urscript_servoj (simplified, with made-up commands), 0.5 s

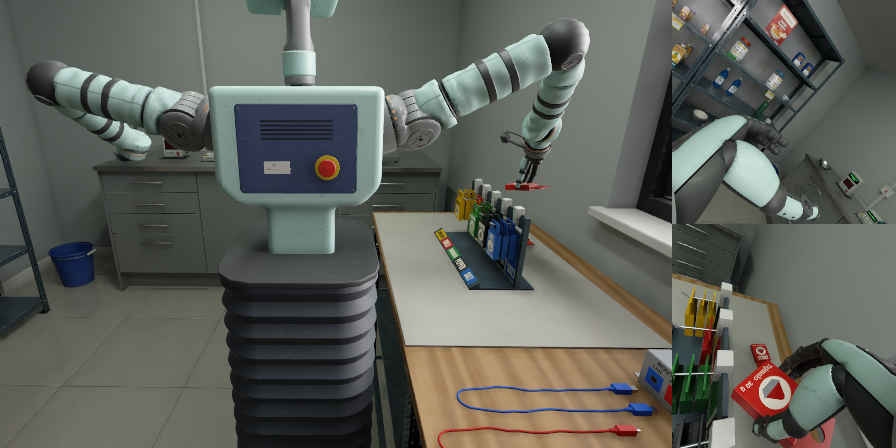R joints 45 128 -86 109 104 -18 47, 286 -615 268, 11 19 -98, 75 -66 -4, 52, tips 12 6 104, 18 71 105, 3 69 105. L joints 28 108 -59 112 143 70 22, 459 597 392, 100 0 -1, 0 -100 -1, 65, tips 13 0 104, 18 -78 105, 3 -78 105. Torso joints 393. Base. Camera -848 -76 538, 94 0 -33, 0 -100 0
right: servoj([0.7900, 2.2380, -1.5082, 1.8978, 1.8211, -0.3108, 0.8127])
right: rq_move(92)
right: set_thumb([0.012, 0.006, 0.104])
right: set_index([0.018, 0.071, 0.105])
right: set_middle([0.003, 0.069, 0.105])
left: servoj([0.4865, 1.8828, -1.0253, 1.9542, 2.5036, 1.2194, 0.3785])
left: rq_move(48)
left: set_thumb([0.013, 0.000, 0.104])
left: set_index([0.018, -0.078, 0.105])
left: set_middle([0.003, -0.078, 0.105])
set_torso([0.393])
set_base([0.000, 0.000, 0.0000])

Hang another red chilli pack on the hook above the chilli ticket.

right: servoj([0.7621, 2.1159, -1.2377, 1.9572, 1.6014, -0.6927, 0.9880])
right: rq_move(139)
right: set_thumb([0.013, 0.020, 0.103])
right: set_index([0.018, 0.063, 0.104])
right: set_middle([0.003, 0.064, 0.104])
left: servoj([0.4863, 1.8828, -1.0255, 1.9537, 2.5029, 1.2185, 0.3797])
set_base([0.000, 0.000, 0.0003])
